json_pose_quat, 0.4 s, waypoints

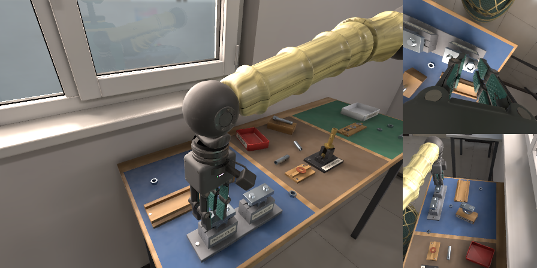R 506 108 103, -1 0 -100, -28 96 0, 28. Camera 238 228 465, 80 -31 -51, -36 -93 -1
{"arm": {"position": [0.506, 0.108, 0.103], "rotation": [0.004, 0.139, -0.990, 0.000], "gripper": 0.028}}

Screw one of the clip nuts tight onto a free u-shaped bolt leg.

{"arm": {"rotation": [0.004, 0.545, -0.839, -0.003]}}
